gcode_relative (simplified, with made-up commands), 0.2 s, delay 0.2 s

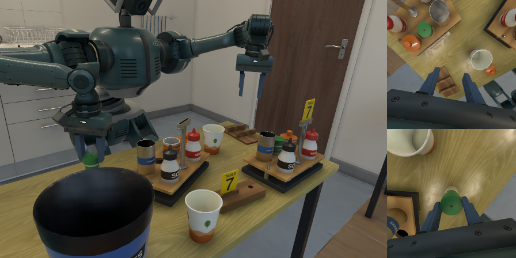R 314 -318 802, 0 -1 -100, -82 -57 1, 43. L 496 155 943, 0 0 -100, -83 -56 0, 48. Base. Camera 941 -614 1155, -62 69 -37, 73 68 5

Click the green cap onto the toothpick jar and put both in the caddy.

T1 G91 G1 X0.4 Y34.1 Z20.5 A0.1 B0.0 C3.7 S31.7
T2 G91 G1 X-42.2 Y-17.5 Z-26.8 A0.0 B0.0 C0.0 S35.7
